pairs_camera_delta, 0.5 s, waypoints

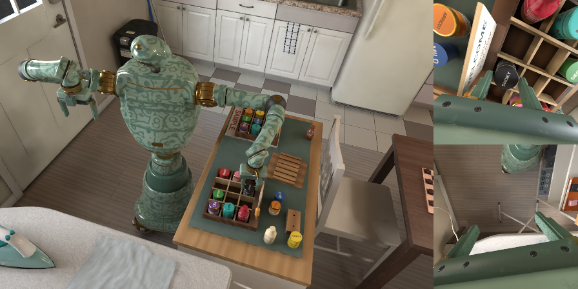R -548 -119 1227, -6 71 70, 99 12 -3, 110. L 146 186 1342, -7 72 69, -100 -10 1, 51. Base. Camera 1149, 6 -71 -70

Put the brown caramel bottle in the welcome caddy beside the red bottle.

R: position x=+0 y=+0 z=+0 | L: position x=+22 y=-50 z=-54 rotation rx=+0.0 ry=-1.8 rz=-1.6 grip=-4 | base forward=+0 left=+0 turn_left=+0.0
